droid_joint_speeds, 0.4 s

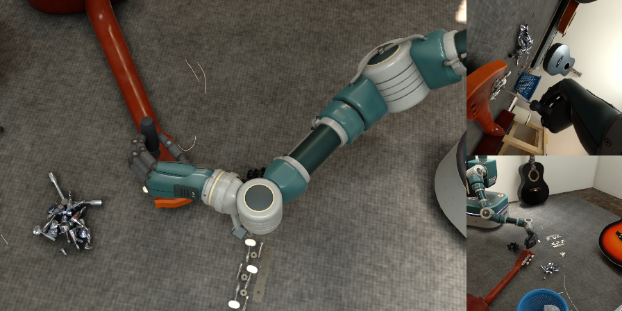R joints 30 30 -29 65 135 73 -167, 605 -492 156, -19 -96 -20, 98 -20 3, 18, tips 2 29 123, 21 60 125, 4 63 126, -13 64 123, -27 63 109. Torso joints 9. Camera 823 -86 1004, -34 -33 -88, -80 60 8

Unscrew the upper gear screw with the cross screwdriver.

[-0.60, 0.64, -0.03, 0.63, -0.12, -0.95, 0.52, 0.97, 0.000, 0.000, 0.000, 0.000, 0.000, 0.000, 0.000, 0.000, 0.000, 0.000, 0.000, 0.000, 0.000, 0.000, 0.000, 0.000]
